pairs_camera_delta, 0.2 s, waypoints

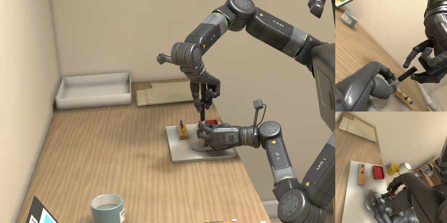R 110 -17 1768, 6 94 34, 54 -31 78, 20, tips 14 29 124, 24 64 125, 7 64 126, -10 40 66, -21 39 59. L 117 53 1789, -55 -16 82, 83 -23 51, 6, tips 16 -35 124, 25 -56 126, 6 -57 125, -10 -43 56, -22 -42 51. Base. Camera 741, -6 -94 -34

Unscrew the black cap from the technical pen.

R: position x=+0 y=+0 z=+1 rotation rx=+1.7 ry=+27.5 rz=+9.8 grip=-1 thumb thumb_x=+1 thumb_y=+1 thumb_z=+0 index index_x=+0 index_y=-1 index_z=+0 middle middle_x=+0 middle_y=-2 middle_z=+0 ring ring_x=+0 ring_y=+0 ring_z=+0 little little_x=+0 little_y=+1 little_z=-1 | L: position x=+0 y=+0 z=+1 rotation rx=+0.0 ry=+0.1 rz=-0.2 grip=-6 thumb thumb_x=+3 thumb_y=-21 thumb_z=-9 index index_x=-3 index_y=+14 index_z=-5 middle middle_x=-1 middle_y=+9 middle_z=-5 ring ring_x=+0 ring_y=+0 ring_z=+0 little little_x=+1 little_y=+2 little_z=+1 | base forward=-1 left=-1 turn_left=+0.0
